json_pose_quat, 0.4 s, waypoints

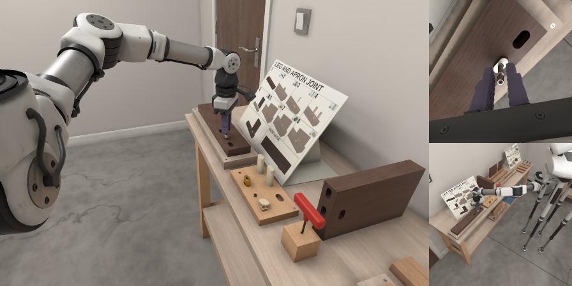R 822 232 96, 0 0 -100, -89 -45 0, 17. Base. Camera 274 -323 507, 57 64 -52, 74 -67 -2
{"arm": {"position": [0.822, 0.232, 0.096], "rotation": [0.001, -0.851, 0.525, -0.002], "gripper": 0.017}, "base": [0.000, 0.000, 0.000]}

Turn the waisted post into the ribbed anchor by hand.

{"arm": {"rotation": [0.000, -0.975, 0.221, 0.000]}}
